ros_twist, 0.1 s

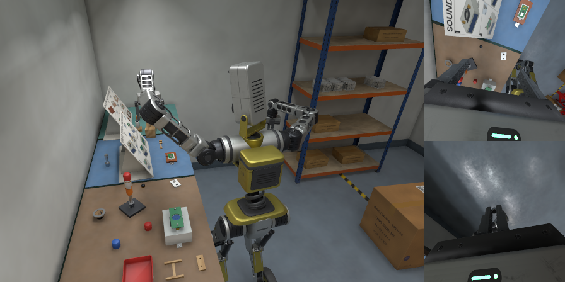R 511 -379 112, 0 0 -100, -38 -93 0, 10. L 362 415 398, 0 0 -100, 0 -100 0, 110. Base. Camera -968 529 991, 83 -28 -49, -31 -95 2

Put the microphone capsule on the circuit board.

right_twist: {linear: {x: 0.000, y: 0.000, z: 0.000}, angular: {x: 0.00, y: 0.00, z: 0.00}}
right_gripper: {position: 0.005}
left_twist: {linear: {x: 0.000, y: 0.000, z: 0.000}, angular: {x: 0.00, y: 0.00, z: 0.00}}
left_gripper: {position: 0.110}
cmd_vel: {linear: {x: 0.002, y: 0.000}, angular: {z: 0.05}}
